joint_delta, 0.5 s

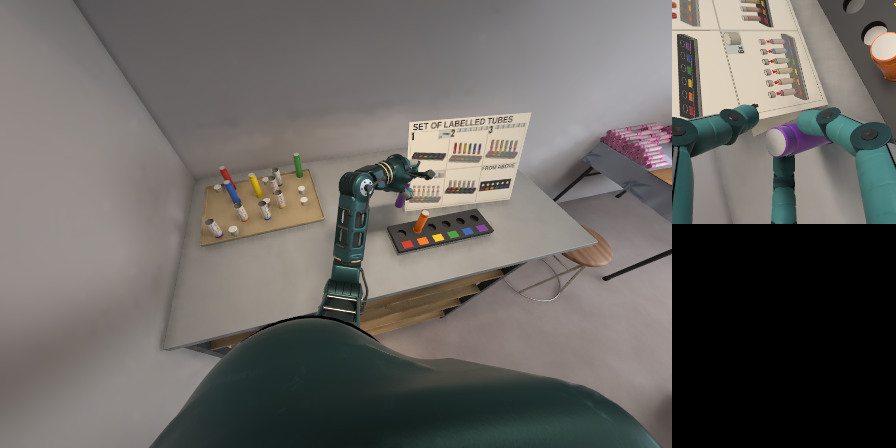R joints 27 30 107 -49 -65 -149, 511 -387 164, 23 -66 -71, -24 67 -70, 33, tips 0 -31 153, 18 11 153, -19 11 153. Torso joints 605. Base. Head -18 53. Camera 100 -23 641, 56 -19 -80, -32 -95 0

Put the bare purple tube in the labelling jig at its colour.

R637550377521580533485t500500500i495497498m507496497
